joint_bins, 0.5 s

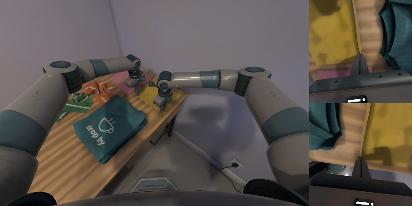R joints 74 25 -97 98 -107 78 29, 576 -77 827, 1 0 -100, 74 -68 0, 2. L joints 79 13 -101 60 87 -72 -84, 729 87 827, 0 0 -100, -74 68 0, 2. Torso joints 763. Base. Head -3 52. Camera 133 -4 1480, 61 -3 -79, -5 -100 0

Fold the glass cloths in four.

138 130 129 133 139 132 128 0 135 130 131 133 131 120 130 1 128 128 128 128 128 128
